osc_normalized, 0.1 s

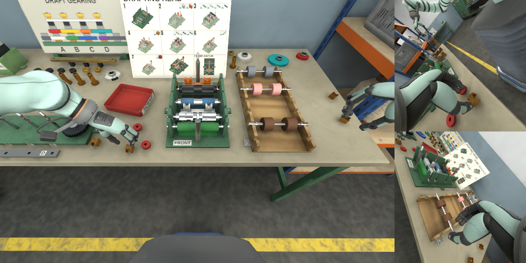R 413 -348 190, 0 0 -100, 91 42 0, 26, tips 13 20 105, 18 59 106, 3 59 105. L 435 217 55, 0 0 -100, 3 100 0, 31, tips 12 -18 104, 18 -61 105, 3 -61 105. Base. Head 0 42. Camera 196 -1 461, 56 0 -83, 0 -100 0

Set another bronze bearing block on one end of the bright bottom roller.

[0.000, 0.000, 0.000, 0.000, 0.000, 0.000, 0.36, 0.000, 0.000, 0.000, 0.000, 0.000, 0.000, 0.000, 0.000, 0.000, -0.003, -0.001, -0.060, 0.000, 0.000, 0.000, 0.24, 0.000, 0.000, 0.000, 0.000, 0.000, 0.000, 0.000, 0.000, 0.000, 0.000, 0.000, 0.000, 0.000, 0.000]
